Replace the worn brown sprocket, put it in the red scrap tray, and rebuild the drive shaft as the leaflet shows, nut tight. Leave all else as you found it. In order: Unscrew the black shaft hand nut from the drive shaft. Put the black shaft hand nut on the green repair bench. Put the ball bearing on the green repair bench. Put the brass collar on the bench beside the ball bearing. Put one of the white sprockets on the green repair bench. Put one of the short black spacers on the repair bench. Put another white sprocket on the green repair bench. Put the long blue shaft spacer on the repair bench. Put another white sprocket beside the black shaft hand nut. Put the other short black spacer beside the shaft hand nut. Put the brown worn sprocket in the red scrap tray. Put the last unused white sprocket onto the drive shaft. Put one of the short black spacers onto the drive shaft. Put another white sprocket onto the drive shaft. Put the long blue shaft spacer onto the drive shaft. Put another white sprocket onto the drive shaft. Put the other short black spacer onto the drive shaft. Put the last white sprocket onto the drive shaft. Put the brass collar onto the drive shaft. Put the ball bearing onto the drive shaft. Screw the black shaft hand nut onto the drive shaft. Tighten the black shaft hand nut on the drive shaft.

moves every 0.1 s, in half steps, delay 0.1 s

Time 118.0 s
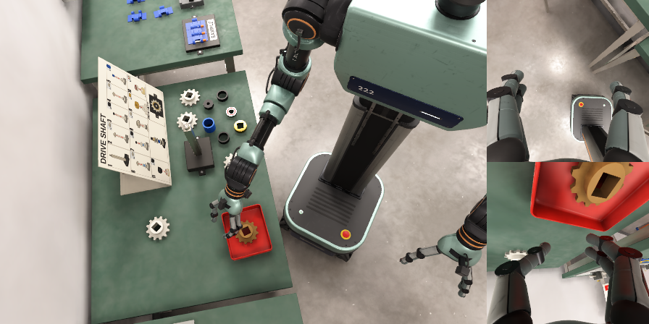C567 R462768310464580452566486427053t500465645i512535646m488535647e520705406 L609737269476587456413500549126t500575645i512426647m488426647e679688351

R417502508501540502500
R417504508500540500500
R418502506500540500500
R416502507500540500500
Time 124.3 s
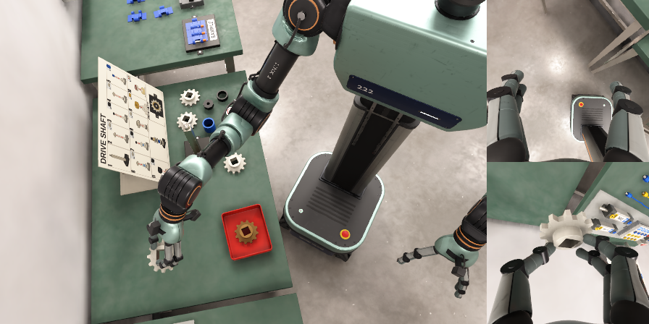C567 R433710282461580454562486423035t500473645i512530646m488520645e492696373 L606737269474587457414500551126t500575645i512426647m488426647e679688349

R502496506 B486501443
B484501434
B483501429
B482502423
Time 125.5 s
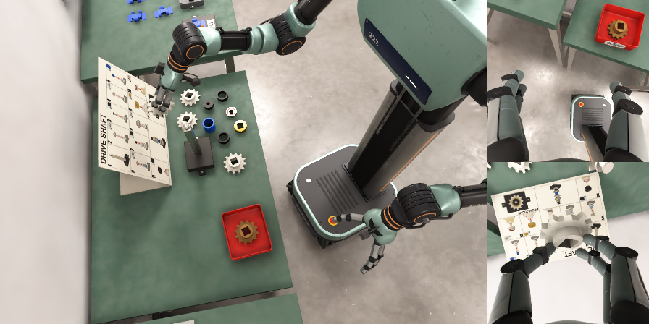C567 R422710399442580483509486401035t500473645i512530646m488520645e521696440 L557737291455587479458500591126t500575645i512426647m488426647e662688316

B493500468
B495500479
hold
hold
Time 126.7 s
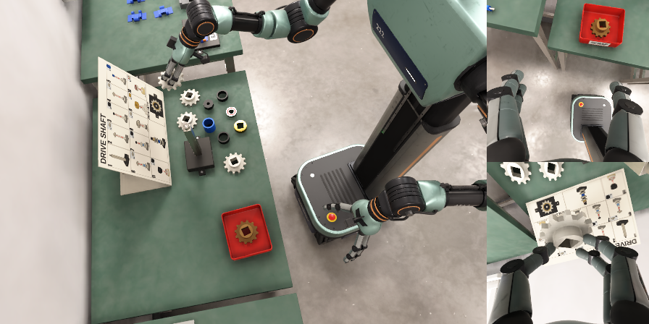C567 R427710419441580490498486401035t500473645i512530646m488520645e530696450 L551737298453587484467500595126t500575645i512426647m488426647e658688312

R510498482500488500500
R513500468500478500500
R515502457500472500500
R517502449500466500500
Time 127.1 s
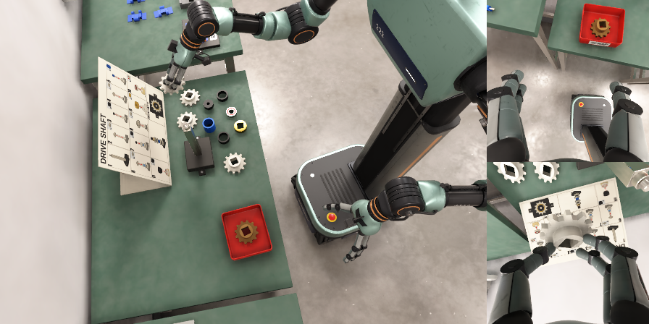C567 R428710413442580483510486401035t500473645i512530646m488520645e530696449 L551737298453587484467500595126t500575645i512426647m488426647e658688312

R519502445500464500500
R519504445500464500500
R519504445500464500500
R518504448498464501500
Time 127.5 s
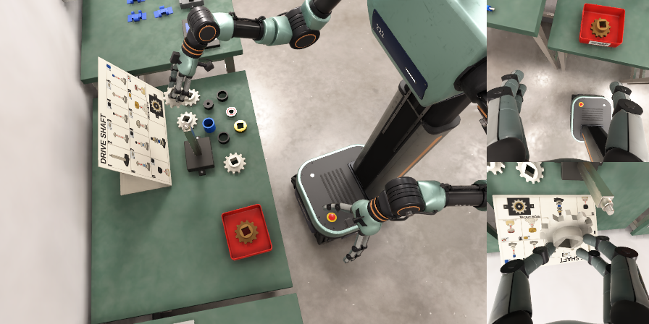C567 R432712402448580470534487407035t500473645i512530646m488520645e531697445 L551737298453587484467500595126t500575645i512426647m488426647e658688312

R519504445498462501500
R517506446500464500500
R517508446500464500500
R514506455500470500500
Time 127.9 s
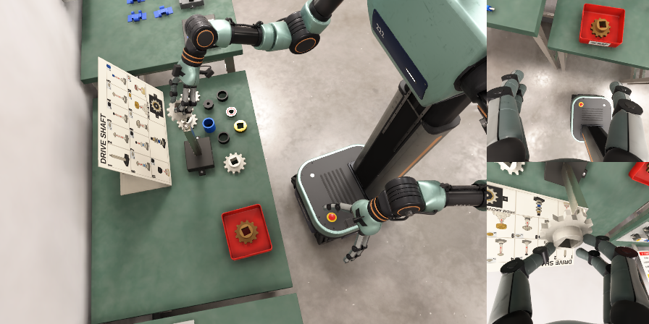C567 R436713390458580457558487419035t500473645i512530646m488520645e530696440 L551737298453587484467500595126t500575645i512426647m488426647e658688312

R513506465500476500500
R510504475499482498500
R508502483499488498500
R505498492500494500500
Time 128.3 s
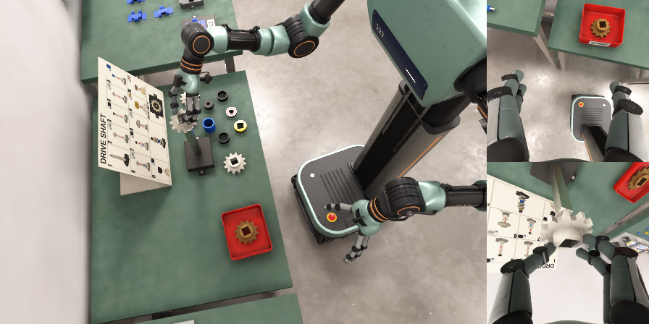C567 R438715382466580450570486430035t500473645i512530646m488520645e529695436 L551737297453587484467500595126t500575645i512426647m488426647e658688312

hold
hold
hold
R502502503498504501500
R503508505498510504500
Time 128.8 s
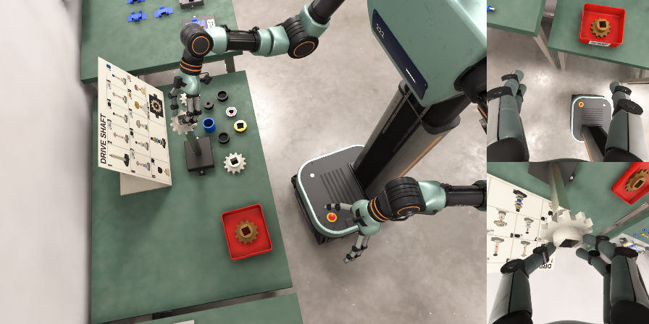C567 R438715382467580450571486431035t500473645i512530646m488520645e529695435 L551737297453587484467500595126t500575645i512426647m488426647e658688312

R503514505498510504500
R502520503
R502530503498502501500
R501536502
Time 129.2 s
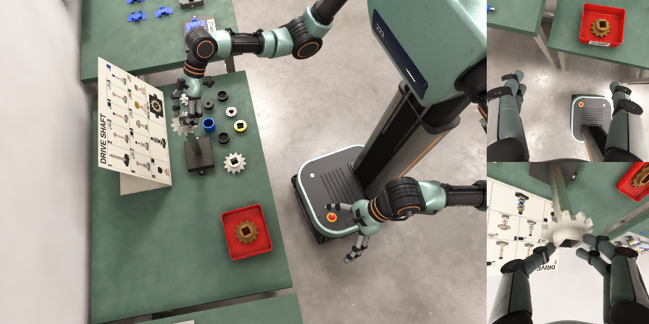C567 R438719382463579451568487428035t500473645i512530646m488520645e532697435 L551737297453587484467500595126t500575645i512426647m488426647e658688312

R501532502500502500500
R503522501
R503522501
R503528501
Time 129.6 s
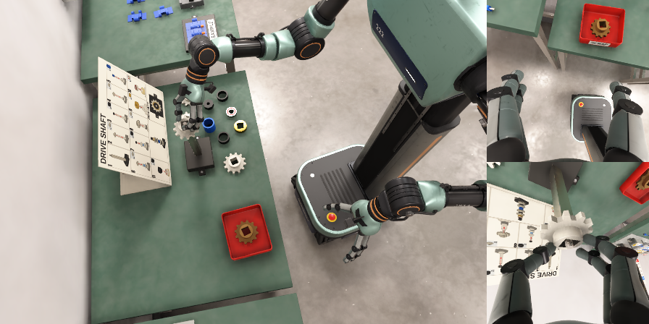C567 R438725382462579451567487427035t500473645i512530646m488520645e534698436 L551737297453587484467500595126t500575645i512426647m488426647e658688312

R501548502
R501570502
R501584502
R503590501
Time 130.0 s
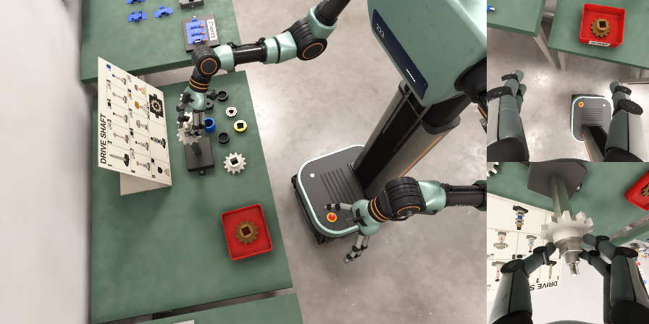C567 R438737382462579451567486427035t500473645i512530646m488520645e535699436 L551737298453587484467500595126t500575645i512426647m488426647e658688312

R501590502
R501590502
R503588501
R503582501
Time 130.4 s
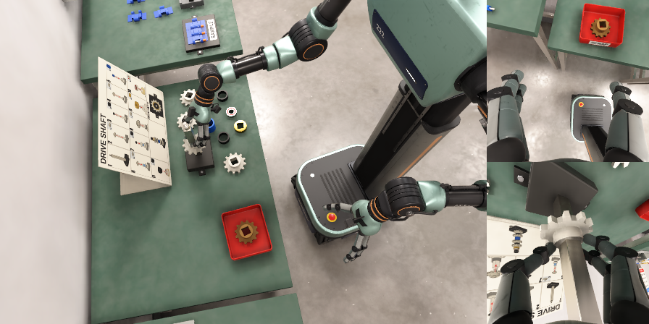C567 R438757382462579451567486427035t500473645i512530646m488520645e536699435 L551737297453587484467500595126t500575645i512426647m488426647e658688312

R503570501
R501550502
R503534501
R500518500
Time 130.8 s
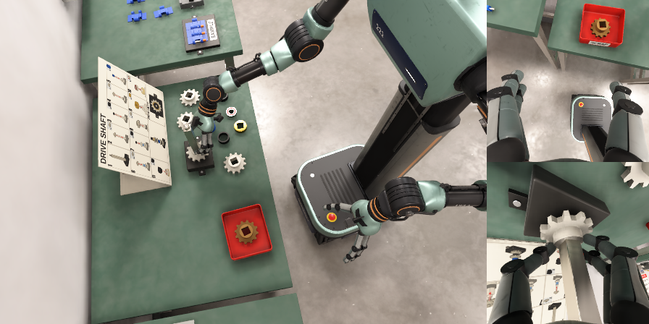C567 R438771382462578451567486427035t500473645i512530647m488520645e532697433 L551737297453587484467500595126t500575645i512426647m488426647e658688312

R503508501
hold
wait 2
R501498502t500503499i500494499
R501496502t500499500i500499500
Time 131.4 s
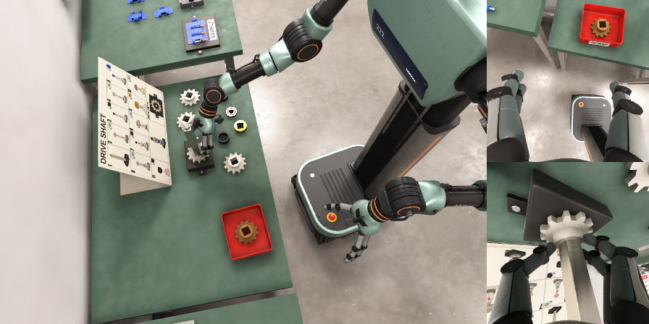C567 R438772382462578451567487427035t500473645i512530646m488520645e531696432 L551737298453587484467500595126t500575645i512426647m488426647e658688312

R501494502t500498500i500502500m500502500
R501492502t500497500i500503500m500503500
R507490507t500497500i500504500m500505500
R516488514t500494500i500506500m500511501
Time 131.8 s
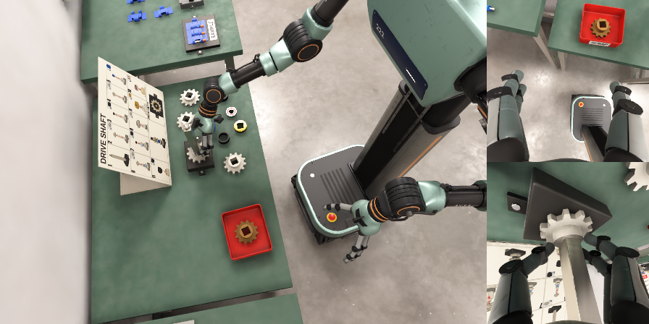C567 R438771382462578451567487427039t500470645i512532647m488522645e531696432 L551737297453587484467500595126t500575645i512426647m488426647e658688312

R525484520i500503500m500511501
R529480526t500496500i500501500m500509501
R541478545m500506501
R547478562t500498501
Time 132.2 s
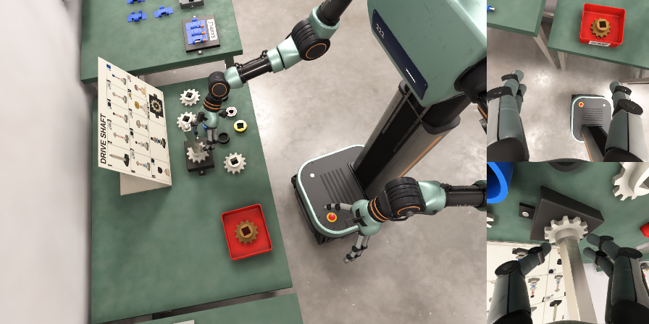C567 R443768387462579451567487427052t500465645i512536647m488532646e538700436 L551737297453587484467500595126t500575645i512426647m488426647e658688312

R550486584500504500500
R542494599500508500500
R533504607499510498500
R527510611499510498500
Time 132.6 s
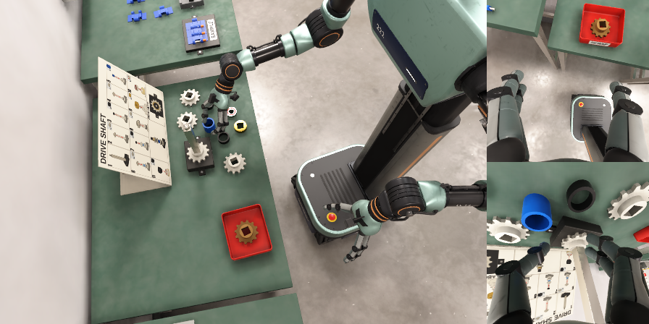C567 R453766405460579453564487424054t500464646i512536647m488535647e550704451 L551737298453587484467500595126t500575645i512426647m488426647e658688312

R525512612500510500500
R526510610500510500500
R527510609502510499500
R525510605502510499500
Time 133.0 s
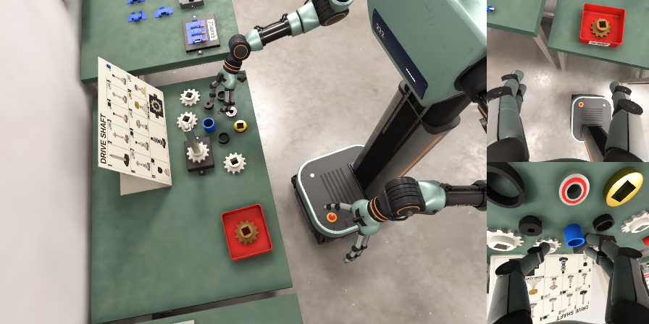C567 R457769429458579456558486420054t500464646i512535647m488535647e556700469 L551737298453587484467500595126t500575645i512426647m488426647e658688312

R522510593500510500500
R519508581500508500500
R514506558500506500500
R509504537500504500500
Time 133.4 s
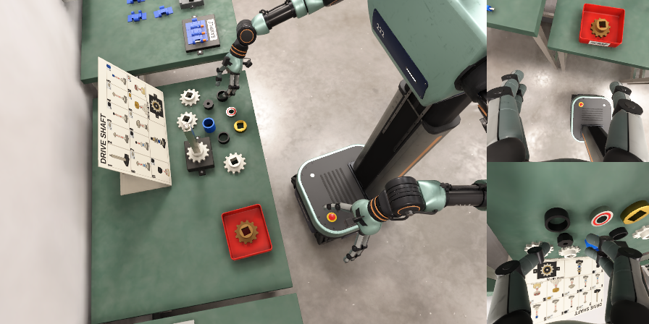C567 R462771447456580459553486416054t500464646i512535647m488535647e559694483 L551737298453587484467500595126t500575645i512426647m488426647e658688312

R508502519
R503498505
hold
hold
hold
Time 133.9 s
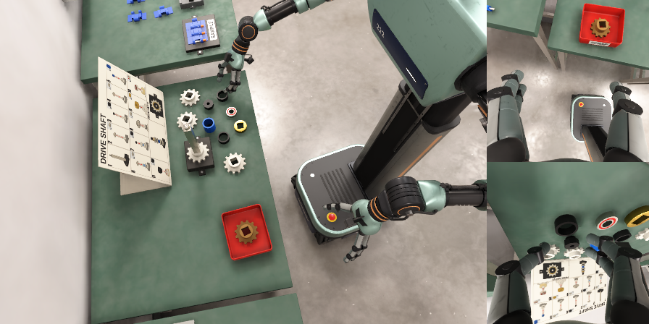C567 R462771451455580459552486416054t500464646i512535647m488535647e560692486 L551737298453587484467500595126t500575645i512426647m488426647e658688312

R495510496
R490522492
R486532485500502500500
R486536485t500505500i500496500m500496500
R490532488t500511500i500488500m500489500
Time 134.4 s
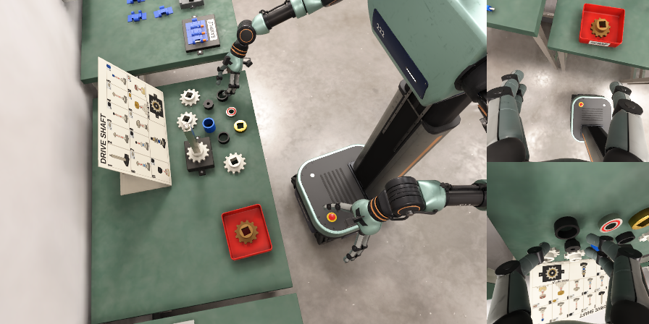C567 R460775449455580459552486415054t500464646i512535647m488535647e558695482 L551737298453587484467500595126t500575645i512426647m488426647e658688312

R493522493t500504499i500497500m500497500
R498514497t500503500i500498500m500498500
R502512499t500501500i500499500m500499500
Rt500506499i500495499m500496499
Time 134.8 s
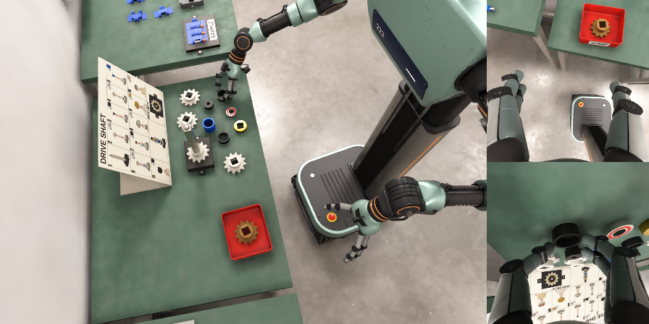C567 R458781447455580460551486415043t500470645i512530647m488529647e555697477 L551737298453587484467500595126t500575645i512426647m488426647e658688312

Rt500509498i500492499m500493499
Rt500510497i500492498m500493498
Ri500491498m500495499
Rt500508498i500490498m500497499
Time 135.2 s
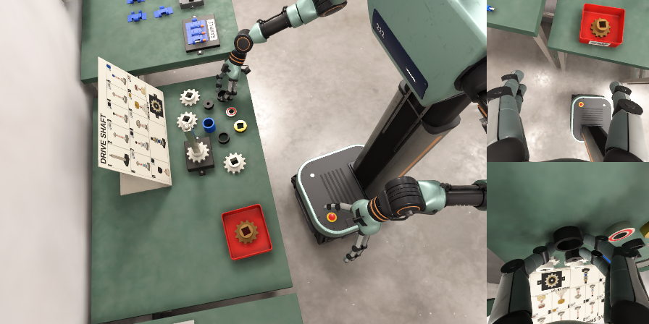C567 R459782447455580460551486415036t500473645i512529647m488524646e555697476 L551737298453587484467500595126t500575645i512426647m488426647e658688312

Ri500489498m500498500
R500496500
R500482500t500507499
R502462499
R500438493
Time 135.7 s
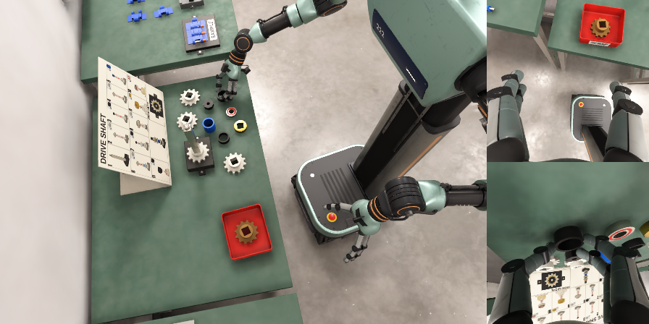C567 R458781447455580460551486415034t500474645i512530647m488520645e555697477 L551737298453587484467500595126t500575645i512426647m488426647e658688312

R495420482500498500500
R489412462500494500500
R484414446500492500500
R479420435500492500500
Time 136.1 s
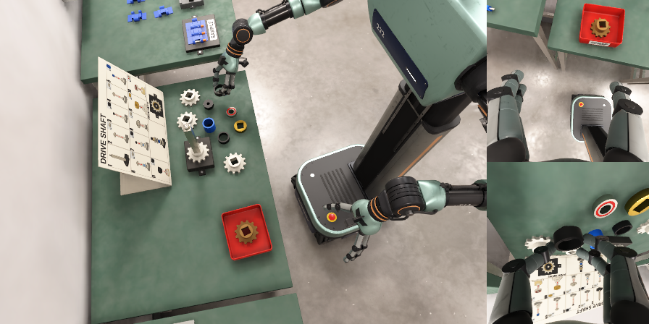C567 R457766443456580459553487416034t500474645i512530647m488520645e557694483 L551737298453587484467500595126t500575645i512426647m488426647e658688312

R477422427500492500500
R478426426499490498500
R478424429499490498500
R478424429500490500500
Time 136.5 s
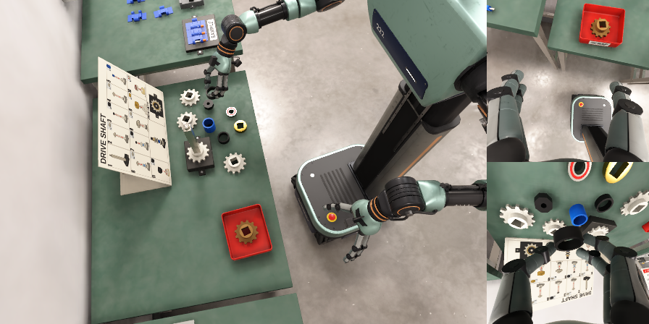C567 R453750429458580457558487419034t500474645i512530647m488520645e553696478 L551737298453587484467500595126t500575645i512426647m488426647e658688312

R478424426498490501500
R478424426498492501500
R478422426500492500500
R478424426500490500500
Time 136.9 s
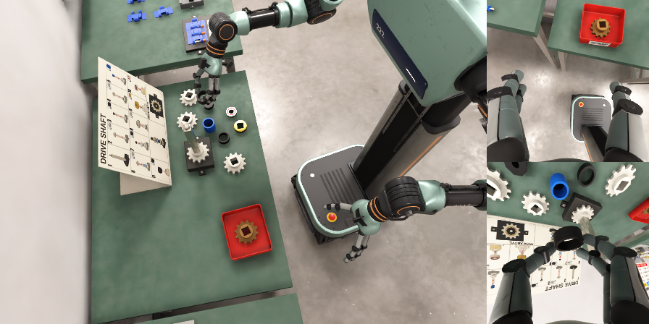C567 R448734414461580454563486423034t500474645i512530647m488520645e545698468 L551737298453587484467500595126t500575645i512426647m488426647e658688312

R479428428500490500500
R477436424500490500500
R475450421500492500500
R476470423500492500500
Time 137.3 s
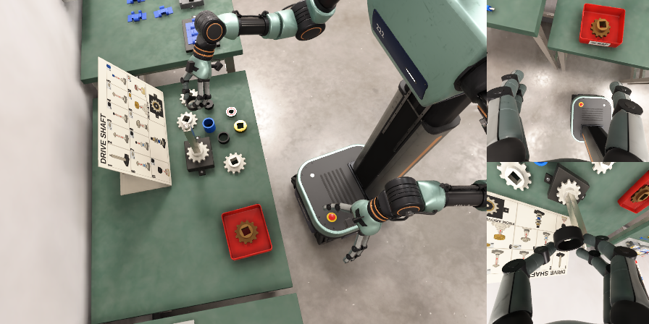C567 R443720398464580452568486428034t500474645i512530647m488520645e535698452 L551737298453587484467500595126t500575645i512426647m488426647e658688312

R482490435500494500500
R488500453500496500500
R493502467
R497502485500498500500
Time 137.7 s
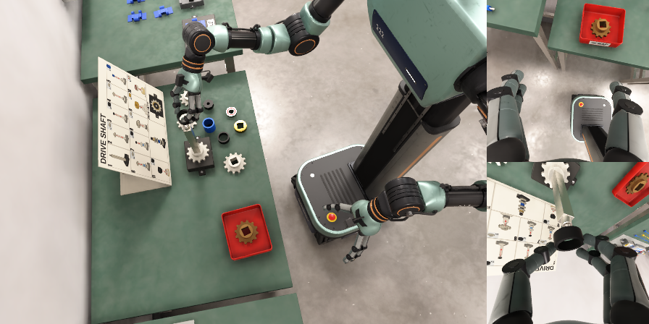C567 R439716384467580450571486431034t500474645i512530647m488520645e529696437 L551737297453587484467500595126t500575645i512426647m488426647e658688312

hold
hold
hold
hold
hold
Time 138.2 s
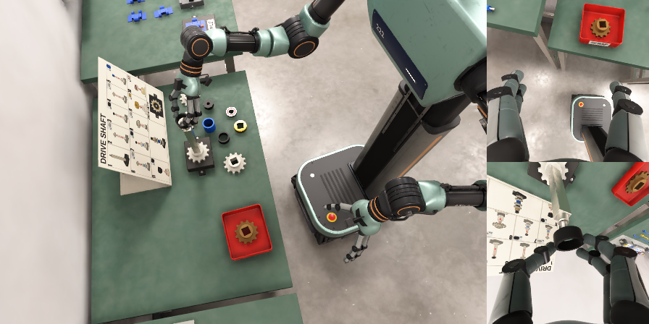C567 R438717381468580450572486432034t500474645i512530647m488520645e529695435 L551737297453587484467500595126t500575645i512426647m488426647e658688312

R502498503
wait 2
R501498502
hold
R501500502
R499508503497500499500
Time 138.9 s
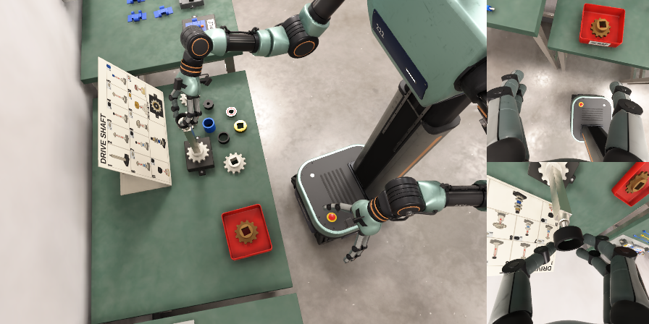C567 R438717382468580450572486432034t500474645i512530647m488520645e529695435 L551737297453587484467500595126t500575645i512426647m488426647e658688312

R498518504496500498500
R498528504
R501532502
R503532501
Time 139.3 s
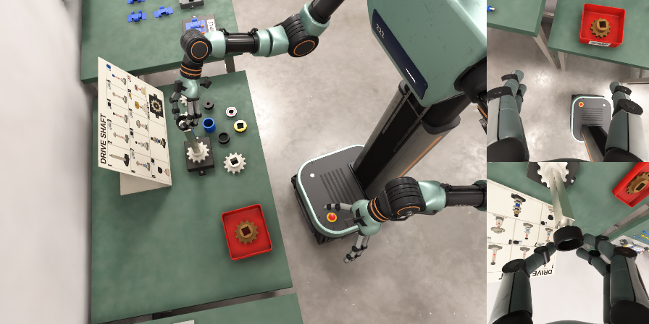C567 R438722382469580448572484432034t500474645i512530647m488520645e529695436 L551737298453587484467500595126t500575645i512426647m488426647e658688312

R503528501
R501522502
R501522502
R501532502
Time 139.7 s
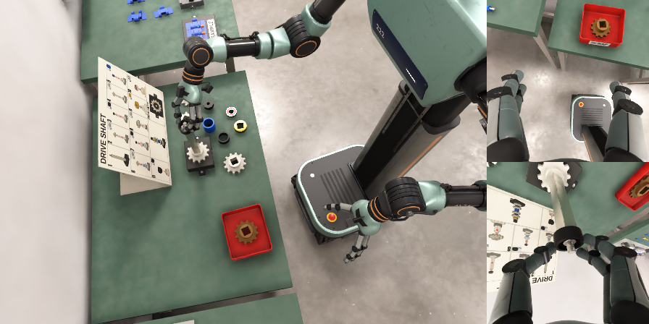C567 R438728382468580448572484432034t500474645i512530647m488520645e530696436 L551737297453587484467500595126t500575645i512426647m488426647e658688312

R504550502
R501568502
R500582500
R500588500t500506498m500501500
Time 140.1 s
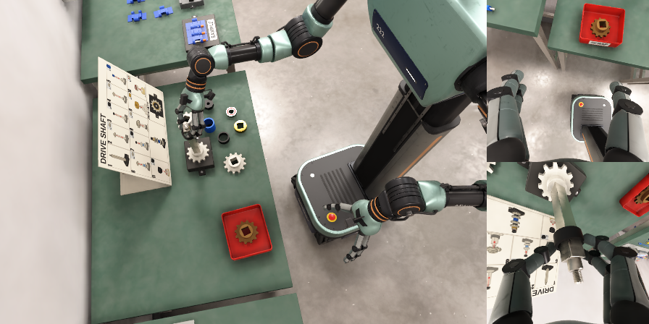C567 R438740382469580448572484432034t500474645i512530647m488520645e532697436 L551737298453587484467500595126t500575645i512426647m488426647e658688312

R500586500
R500584500
R501580502
R501566502
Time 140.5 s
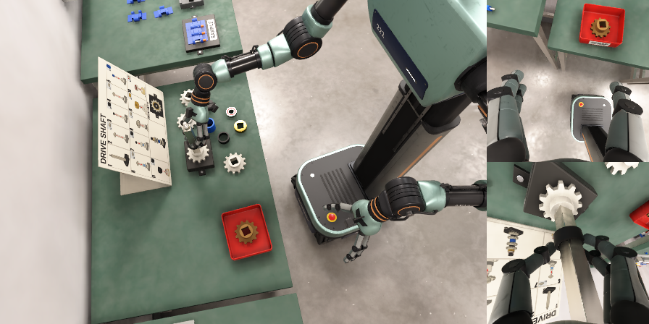C567 R438758382469580448572484432034t500474645i512530647m488521645e531697435 L551737298453587484467500595126t500575645i512426647m488426647e658688312

R501550502
R500530500
R503518501
R501508502
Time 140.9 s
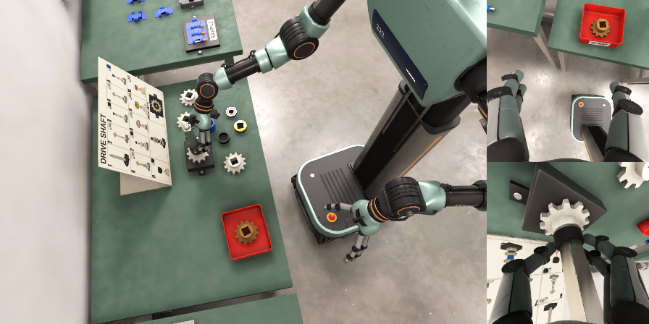C567 R438768382469580448572484432034t500474645i512530647m488521645e528695433 L551737297453587484467500595126t500575645i512426647m488426647e658688312

R500502500500502500500
Ri500488497m500499500
hold
Rt500505499i500491498
R501498502t500502500i500497500m500499500
R501496502t500499500i500501500m500501500
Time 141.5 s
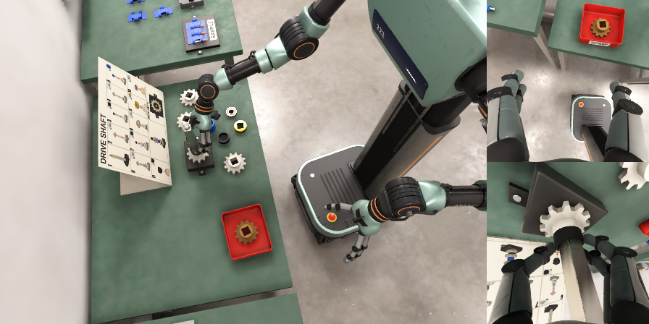C567 R438769382468580449571484431034t500474645i512530647m488521645e528695433 L551737297453587484467500595126t500575645i512426647m488426647e658688312

Rt500498500i500502500m500503500
R503494501t500497500i500503500m500505500
R507490507t500496500i500504500m500505500
R515488516t500493500i500506500m500510501
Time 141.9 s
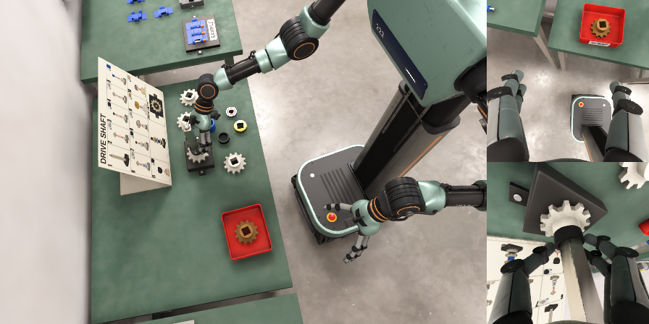C567 R438768382468580449571484431039t500472645i512532647m488523645e529695433 L551737297453587484467500595126t500575645i512426647m488426647e658688312

R524484525t500493500i500503500m500509501
R528480532i500500499m500508501
R533478548
R536478563
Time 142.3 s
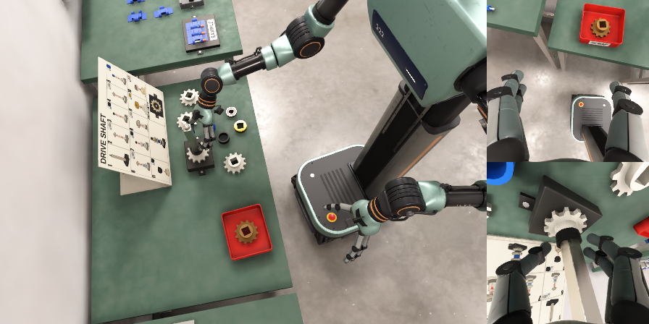C567 R442765387468580449571484431052t500465645i512536647m488532646e535699438 L551737297453587484467500595126t500575645i512426647m488426647e658688312

R523488580500508500500
R502500592500518500500
R481510600500526500500
R470516608501530502500
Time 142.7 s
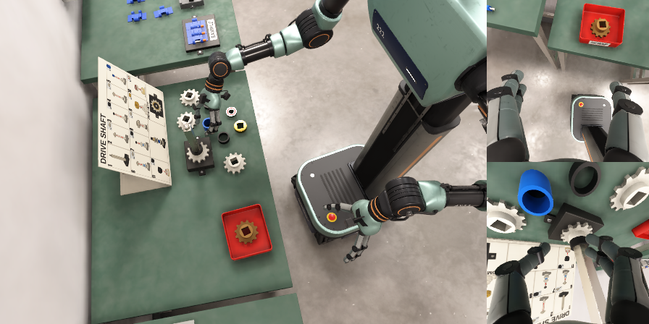C567 R446763402465580451567485427053t500464645i512535646m488534646e542701450 L551737298453587484467500595126t500575645i512426647m488426647e658688312

R466518605501530502500
R469518606501530502500
R467518607501532502500
R469518603501530502500
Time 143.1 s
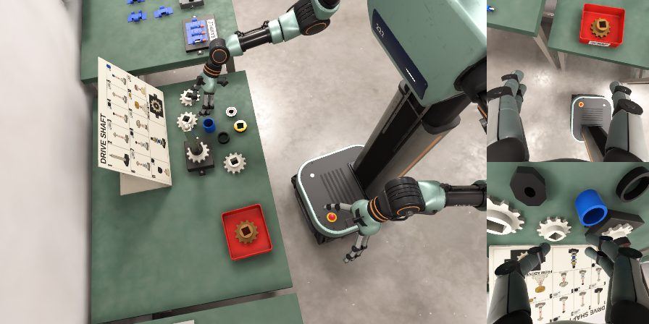C567 R438767425455580460549485414053t500464645i512535646m488534646e540699461 L551737298453587484467500595126t500575645i512426647m488426647e658688312

R472514592501526502500
R476512580503522501500
R483508554502516499500
R489506538500512500500
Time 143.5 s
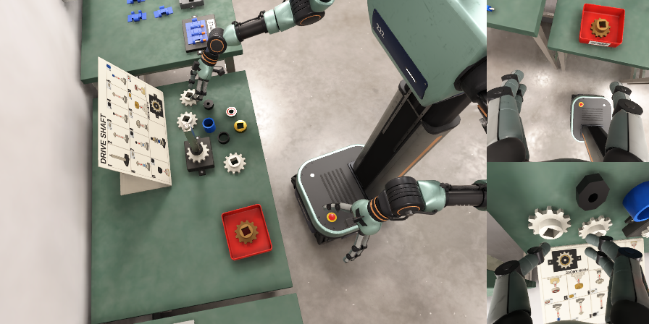C567 R431770445448580470532486406053t500464645i512535646m488534646e536695466 L551737298453587484467500595126t500575645i512426647m488426647e658688312

R496500519
R500498507501502502500
hold
hold
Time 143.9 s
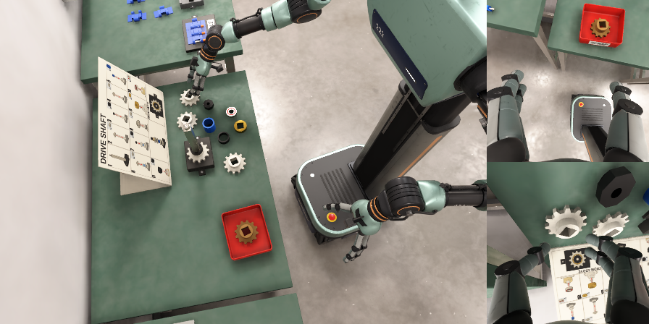C567 R429771450446580473527486405053t500464645i512535646m488534646e535694467 L551737298453587484467500595126t500575645i512426647m488426647e658688312

hold
hold
hold
R503496498
hold
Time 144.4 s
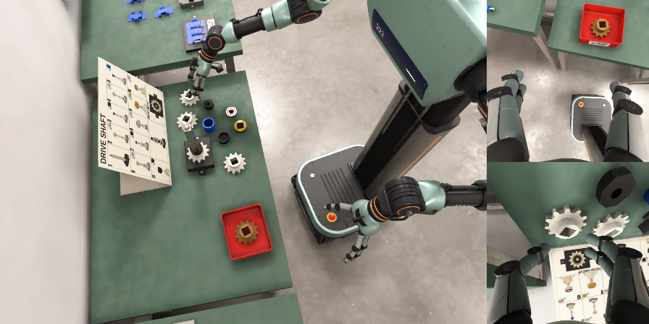C567 R430771450446580473527486405053t500464645i512535646m488534646e535694467 L551737298453587484467500595126t500575645i512426647m488426647e658688312

R502498499
hold
hold
R492512495
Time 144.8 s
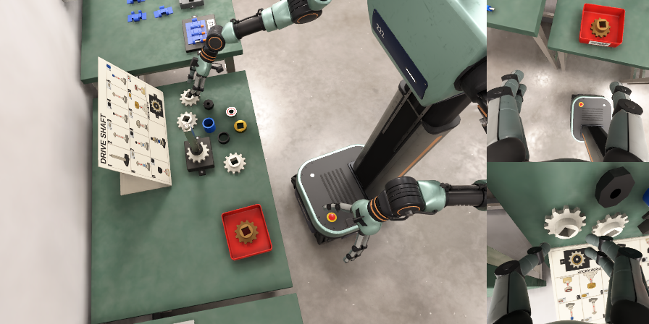C567 R430771449446580473527486405053t500464645i512535646m488534646e535694466 L551737298453587484467500595126t500575645i512426647m488426647e658688312

R483526492500502500500t500504500i500496500m500496500
R479532490t500511500i500489500m500490500
R484530489t500503500i500498500m500498500
R491524494t500502500i500498500m500498500
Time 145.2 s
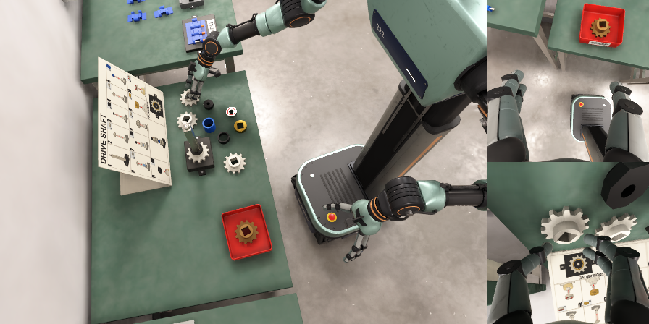C567 R426777448446580473526486405042t500470645i512529646m488529646e529692461 L551737298453587484467500595126t500575645i512426647m488426647e658688312

R499516498t500501500i500499500m500499500
R503508501t500505500i500496500m500496500
Rt500509498i500494499m500494499
Ri500493499m500495499
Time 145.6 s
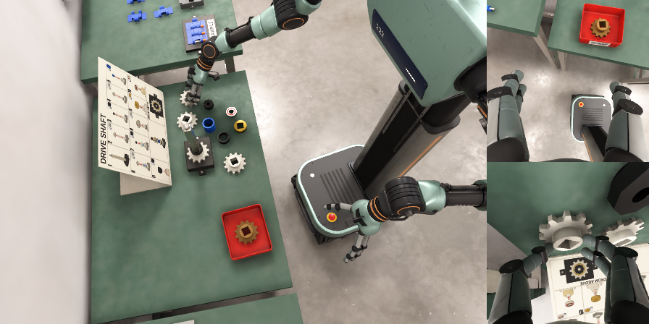C567 R425780447446580473527486405041t500471646i512530647m488527646e523690457 L551737298453587484467500595126t500575645i512426647m488426647e658688312

Rt500509498i500491499m500495499
Ri500490498
hold
R503496501i500489498m500498500
R501480502
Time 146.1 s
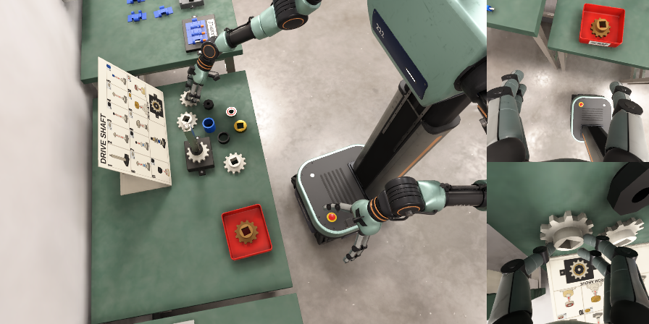C567 R425780447446580473526486405036t500473645i512530647m488522645e523690457 L551737298453587484467500595126t500575645i512426647m488426647e658688312

R500458500
R502430489500498500500
R508414478500496500500
R510406460500490500500
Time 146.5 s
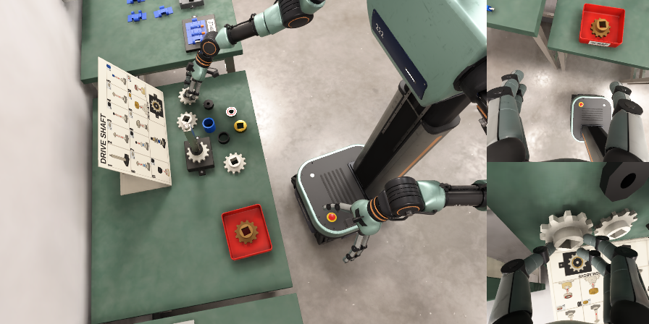C567 R425773446446580473527486405036t500473645i512530647m488521645e529693462 L551737298453587484467500595126t500575645i512426647m488426647e658688312

R513408439498484501500
R515412424498480501500
R516414418500480500500
R514416419500480500500
